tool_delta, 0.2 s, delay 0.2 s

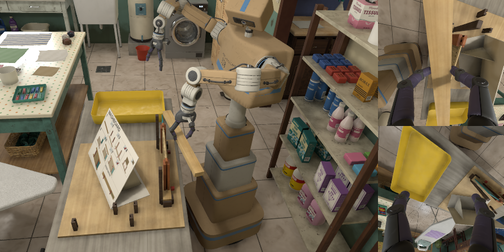R -167 777 1598, -16 98 -12, 60 0 -80, 126, tips 0 -74 146, 0 74 147. L 1 860 1042, -16 99 -4, -92 -16 -35, 33, tips 0 25 145, 0 -25 146. Base. Camera 1173, 3 61 79, 100 -4 0

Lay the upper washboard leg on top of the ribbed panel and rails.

R500499500500500500500i500500500 L412534524504499522485t500469487i500546472 B500500500
